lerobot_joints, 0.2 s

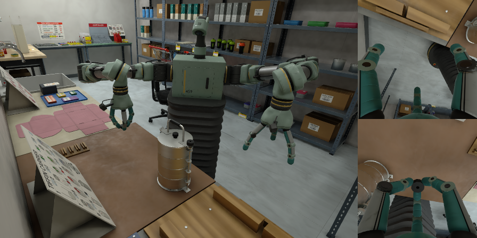R joints 94 62 -79 119 -127 126 -15, 414 -311 1063, 1 0 -100, -88 -48 0, 21, tips 0 -18 146, 16 9 146, -17 9 146. L joints 112 36 -107 77 -108 111 -82, 572 255 1110, 0 0 -100, 9 -100 0, 142, tips 0 81 147, 70 -40 146, -70 -41 146. Torso joints 400. Base. Camera 1208 -12 1499, -90 -7 -43, -9 100 4
{"right_j1.pos": 93.9, "right_j2.pos": 61.8, "right_j3.pos": -79.5, "right_j4.pos": 118.8, "right_j5.pos": -126.7, "right_j6.pos": 126.2, "right_j7.pos": -15.2, "right_grip.pos": 15, "right_thumb_x.pos": 0.0, "right_thumb_y.pos": -18.3, "right_thumb_z.pos": 145.6, "right_index_x.pos": 16.4, "right_index_y.pos": 9.2, "right_index_z.pos": 146.3, "right_middle_x.pos": -16.5, "right_middle_y.pos": 9.1, "right_middle_z.pos": 145.6, "left_j1.pos": 112.2, "left_j2.pos": 36.0, "left_j3.pos": -106.6, "left_j4.pos": 77.2, "left_j5.pos": -107.9, "left_j6.pos": 110.7, "left_j7.pos": -82.2, "left_grip.pos": 100, "left_thumb_x.pos": 0.0, "left_thumb_y.pos": 80.6, "left_thumb_z.pos": 147.2, "left_index_x.pos": 69.8, "left_index_y.pos": -39.9, "left_index_z.pos": 146.4, "left_middle_x.pos": -70.1, "left_middle_y.pos": -40.8, "left_middle_z.pos": 146.3, "t1.pos": 399.7, "forward.pos": 0.0, "left.pos": 0.0, "turn_left.pos": 0.0}

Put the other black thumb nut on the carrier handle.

{"right_j1.pos": 95.7, "right_j2.pos": 51.6, "right_j3.pos": -76.7, "right_j4.pos": 118.6, "right_j5.pos": -125.6, "right_j6.pos": 130.2, "right_j7.pos": -3.8, "right_grip.pos": 5, "right_thumb_x.pos": 0.0, "right_thumb_y.pos": -10.0, "right_thumb_z.pos": 142.1, "right_index_x.pos": 3.4, "right_index_y.pos": 1.3, "right_index_z.pos": 139.3, "right_middle_x.pos": -3.7, "right_middle_y.pos": 2.7, "right_middle_z.pos": 139.3, "left_j1.pos": 112.2, "left_j2.pos": 36.0, "left_j3.pos": -106.6, "left_j4.pos": 77.2, "left_j5.pos": -107.9, "left_j6.pos": 110.7, "left_j7.pos": -82.2, "left_grip.pos": 100, "left_thumb_x.pos": 0.0, "left_thumb_y.pos": 80.2, "left_thumb_z.pos": 147.2, "left_index_x.pos": 69.9, "left_index_y.pos": -40.0, "left_index_z.pos": 146.3, "left_middle_x.pos": -69.7, "left_middle_y.pos": -40.5, "left_middle_z.pos": 146.8, "t1.pos": 399.7, "forward.pos": -0.1, "left.pos": -0.1, "turn_left.pos": 0.0}
